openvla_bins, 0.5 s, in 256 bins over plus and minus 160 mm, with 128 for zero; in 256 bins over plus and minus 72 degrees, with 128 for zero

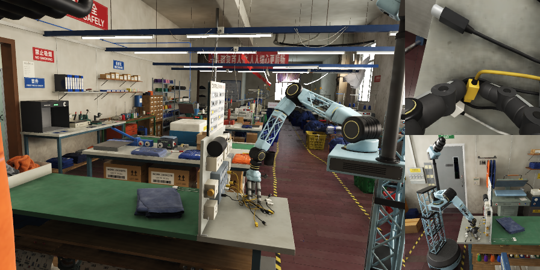R 309 394 1924, -17 97 18, 11 20 -97, 15, tips 0 -20 176, 30 124 157, 0 18 177, -30 121 160. Base. Camera 702, 3 -99 -15

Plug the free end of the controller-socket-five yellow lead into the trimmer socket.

128 128 128 128 128 128 18 128 133 128 128 128 128 128 130 128 128 128 128 128 128 128
